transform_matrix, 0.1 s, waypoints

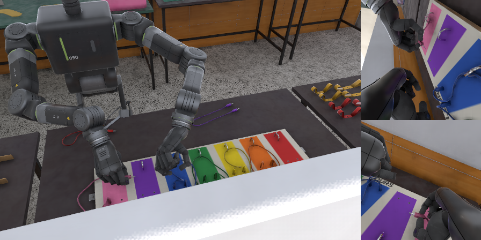R 693 97 52, 13 32 -94, 99 -1 13, 0, tips 18 34 106, 19 56 108, 7 43 67, -10 41 59, -21 40 54. L 739 246 85, 69 15 -71, -21 98 -1, 13, tips 18 -27 106, 18 -67 108, 7 -43 74, -10 -40 66, -21 -40 60. Base. Camera 1254 126 748, -74 19 -65, 26 97 -1
right matrix: -0.030 0.991 0.129 0.693 0.947 -0.013 0.322 0.097 0.321 0.131 -0.938 0.052; gripper: 0.000; thumb: 0.018 0.034 0.106; index: 0.019 0.056 0.108; middle: 0.007 0.043 0.067; ring: -0.010 0.041 0.059; little: -0.021 0.040 0.054
left matrix: -0.689 -0.211 0.693 0.739 -0.153 0.977 0.146 0.246 -0.708 -0.005 -0.706 0.085; gripper: 0.013; thumb: 0.018 -0.027 0.106; index: 0.018 -0.067 0.108; middle: 0.007 -0.043 0.074; ring: -0.010 -0.040 0.066; little: -0.021 -0.040 0.060
base: 0.000 0.000 0.000

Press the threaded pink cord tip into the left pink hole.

right matrix: -0.097 0.984 0.152 0.695 0.966 0.057 0.252 0.096 0.239 0.172 -0.956 0.058; thumb: 0.018 0.037 0.105; index: 0.019 0.054 0.106
left matrix: -0.689 -0.211 0.693 0.739 -0.153 0.977 0.146 0.246 -0.708 -0.006 -0.706 0.086; index: 0.018 -0.066 0.108; middle: 0.006 -0.044 0.074; little: -0.021 -0.039 0.060
